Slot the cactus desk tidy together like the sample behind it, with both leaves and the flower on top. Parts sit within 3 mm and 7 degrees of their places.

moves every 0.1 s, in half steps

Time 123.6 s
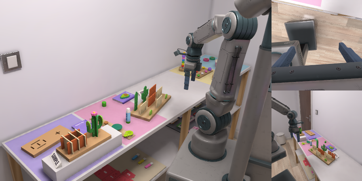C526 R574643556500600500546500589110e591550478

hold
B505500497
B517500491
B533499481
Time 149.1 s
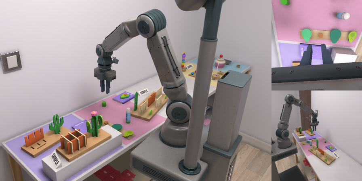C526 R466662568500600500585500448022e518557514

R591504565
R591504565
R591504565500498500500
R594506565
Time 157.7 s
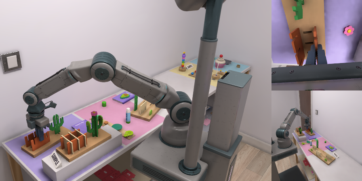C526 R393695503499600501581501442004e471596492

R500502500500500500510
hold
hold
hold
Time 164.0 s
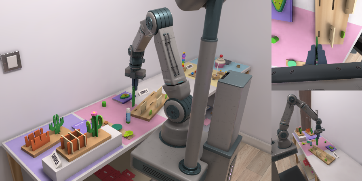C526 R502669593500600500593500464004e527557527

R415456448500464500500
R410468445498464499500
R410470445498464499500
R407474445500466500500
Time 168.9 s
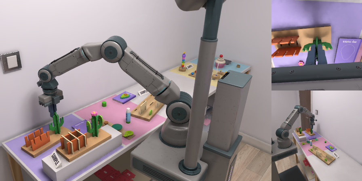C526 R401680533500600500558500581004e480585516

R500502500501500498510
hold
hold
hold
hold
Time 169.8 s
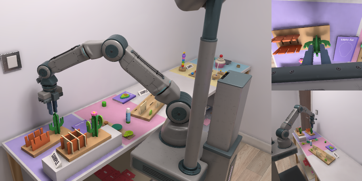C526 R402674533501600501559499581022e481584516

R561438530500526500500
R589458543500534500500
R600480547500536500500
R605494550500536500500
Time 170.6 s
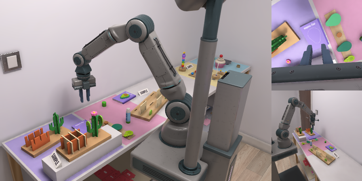C526 R439667551500600501589500546022e507563517

R603508549498534499500
R604510552500536500500
R607512552501536498500
R605512550501536498500
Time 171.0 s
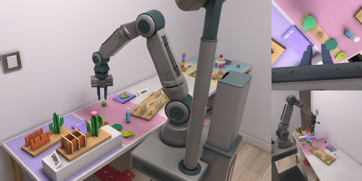C526 R463670562500600500598500519022e517558518

R605512550500536500500
R605514550500536500500
R605514550500536500500
R602516551501534498500
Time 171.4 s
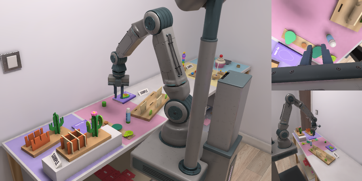C526 R484672572500600500600500494022e525556520

R603518549501534498500
R603520549500536500500
R603522549500536500500
R601530550500536500500
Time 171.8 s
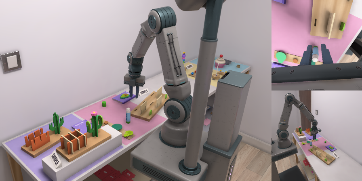C526 R503676581500600500596500472022e529555524

R594536546501534498500
R569544533501528498500
R538544519501518498500
R515530507500510500500
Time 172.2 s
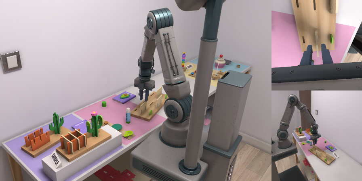C526 R518685588501600500588500453022e528558532

R503512502
R500500500500500500500
hold
R498502499
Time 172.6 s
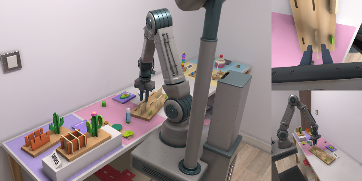C526 R518686588501600500588500453022e527559533

R500516500
R500532500
R498542499
R500540500
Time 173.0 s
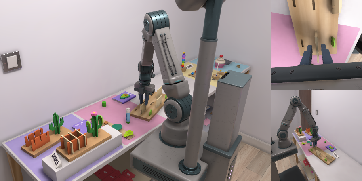C526 R517692588501600500588499453022e525561537

R500524500
R500510500
hold
R501500498500500500478
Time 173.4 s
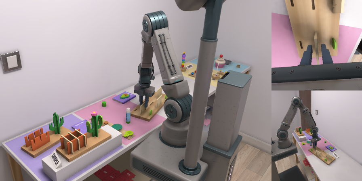C526 R518695588501600500588500453022e524563539

R500498500
hold
hold
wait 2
R500474500500496500500
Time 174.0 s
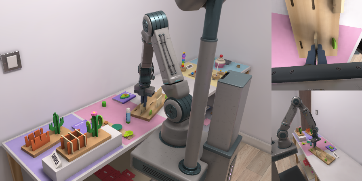C526 R518694588501600500588500453004e524562539

R497448498500492500500
R490420487500486500500
R477408472500480500500
R461412457500474500500
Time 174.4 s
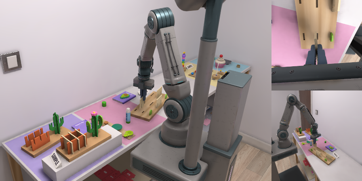C526 R515680585500600500592500461004e530556528

R446426443500474500500
R433446433498474499500
R425458428498474499500
R421470426500474500500
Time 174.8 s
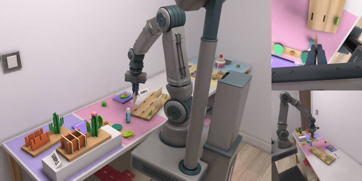C526 R503668573501600500598499479004e537552515

R418478426500474500500
R415486429499474502500
R412490429497474501500
R411492431499474502500
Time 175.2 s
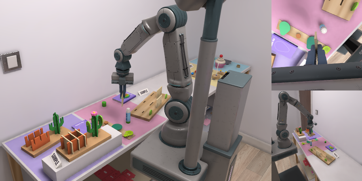C526 R485664558501600500600499497004e537551511

R411494431500474500500
R410498433500474500500
R409500435500474500500
R408502436499474502500
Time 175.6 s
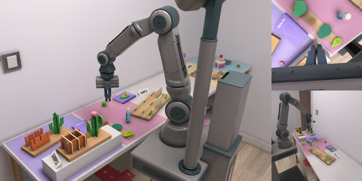C526 R469664546501600501599499513004e529553510

R408502436499474502500
R407504438499474502500
R406506440500474500500
R405506441500474500500
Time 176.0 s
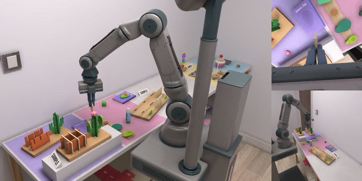C526 R448664532501600501594499533004e517557509

R404508443500474500500
R402508445499474502500
R404510446499474502500e429538485
R403510448499474502500
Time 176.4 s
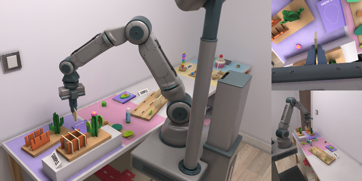C526 R428666521501600501587499550004e503564508

R401510447500474500500
R401510451500474500500
R400512453499474502500
R399514454499474502500
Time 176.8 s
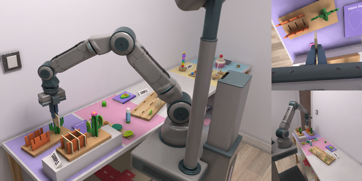C526 R408668510501600501576499565004e488575505

R398518456499474502500
R399524462500474500500
R405528467499476502500
R429534478499482502500
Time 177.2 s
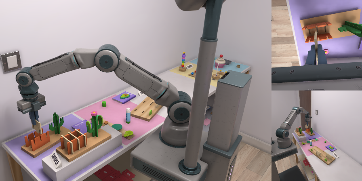C526 R388673502501600500563499578004e473593503

R456536487501488503500
R482522496501492503500
R494508499
hold
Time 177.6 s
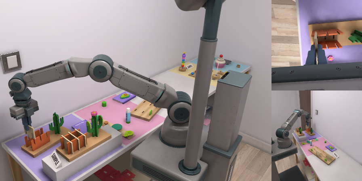C526 R382678500500600501558500582004e468601502

hold
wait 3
R501498498
hold
hold
